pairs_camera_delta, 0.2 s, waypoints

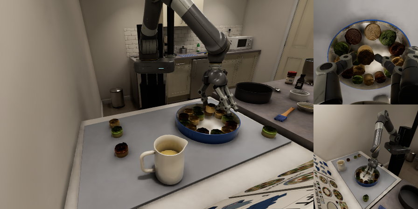R 276 -3 746, 6 91 41, 56 31 -77, 45, tips 0 -36 175, 30 112 167, 0 33 178, -30 113 166. Base. Camera 435, -4 -90 -43

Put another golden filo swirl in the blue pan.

position x=+0 y=+21 z=+9 rotation rx=+0.0 ry=+0.0 rz=-0.1 grip=-15 thumb thumb_x=+0 thumb_y=+1 thumb_z=+0 index index_x=+0 index_y=+6 index_z=-5 middle middle_x=+0 middle_y=-3 middle_z=-1 ring ring_x=+0 ring_y=+0 ring_z=+0 | base forward=+0 left=+0 turn_left=+0.0
